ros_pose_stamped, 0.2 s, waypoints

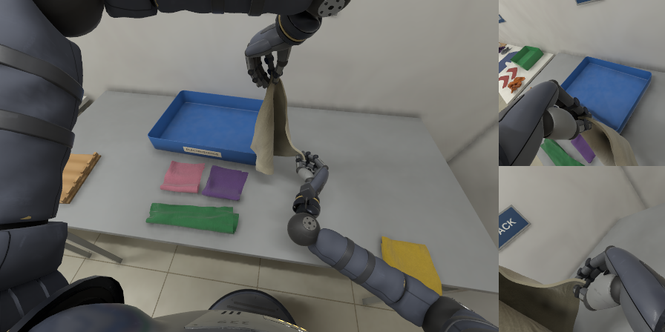R 533 -71 188, 86 49 -15, 51 -86 9, 0, tips 16 42 123, 22 57 125, 4 57 125, -12 52 122, -27 55 109. L 574 38 405, 18 -9 -98, -53 -85 -2, 0, tips 16 -40 125, 22 -53 126, 4 -51 126, -13 -46 121, -28 -49 109. Base. Head 10 52. Camera 124 13 645, 60 11 -79, 17 -98 0
right_pose: {position: {x: 0.5333, y: -0.0708, z: 0.1882}, orientation: {x: -0.722, y: -0.230, z: -0.638, w: 0.138}}
right_gripper: {position: 0.0002}
right_thumb: {thumb_x: 0.0162, thumb_y: 0.0417, thumb_z: 0.1226}
right_index: {index_x: 0.0215, index_y: 0.0570, index_z: 0.1247}
right_middle: {middle_x: 0.0037, middle_y: 0.0568, middle_z: 0.1253}
right_ring: {ring_x: -0.0125, ring_y: 0.0523, ring_z: 0.1217}
right_little: {little_x: -0.0272, little_y: 0.0546, little_z: 0.1091}
left_pose: {position: {x: 0.5740, y: 0.0382, z: 0.4046}, orientation: {x: 0.956, y: -0.276, z: 0.101, w: 0.017}}
left_gripper: {position: 0.0000}
left_thumb: {thumb_x: 0.0155, thumb_y: -0.0401, thumb_z: 0.1254}
left_index: {index_x: 0.0225, index_y: -0.0529, index_z: 0.1264}
left_middle: {middle_x: 0.0038, middle_y: -0.0512, middle_z: 0.1257}
left_ring: {ring_x: -0.0127, ring_y: -0.0464, ring_z: 0.1211}
left_little: {little_x: -0.0279, little_y: -0.0491, little_z: 0.1092}
base: {forward: 0.0000, left: 0.0000, turn_left: 0.000}
head: {pan: 0.175, tilt: 0.909}

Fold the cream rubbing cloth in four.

right_pose: {position: {x: 0.5391, y: -0.0883, z: 0.2009}, orientation: {x: -0.725, y: -0.286, z: -0.614, w: 0.126}}
right_gripper: {position: 0.0000}
right_thumb: {thumb_x: 0.0171, thumb_y: 0.0536, thumb_z: 0.1185}
right_index: {index_x: 0.0209, index_y: 0.0493, index_z: 0.1218}
right_middle: {middle_x: 0.0040, middle_y: 0.0531, middle_z: 0.1238}
right_ring: {ring_x: -0.0125, ring_y: 0.0522, ring_z: 0.1217}
right_little: {little_x: -0.0271, little_y: 0.0545, little_z: 0.1091}
left_pose: {position: {x: 0.5750, y: 0.0427, z: 0.4016}, orientation: {x: 0.937, y: -0.326, z: 0.127, w: 0.018}}
left_gripper: {position: 0.0002}
left_thumb: {thumb_x: 0.0166, thumb_y: -0.0614, thumb_z: 0.1167}
left_index: {index_x: 0.0202, index_y: -0.0398, index_z: 0.1217}
left_middle: {middle_x: 0.0042, middle_y: -0.0456, middle_z: 0.1230}
left_little: {little_x: -0.0278, little_y: -0.0496, little_z: 0.1092}
head: {pan: 0.177, tilt: 0.909}
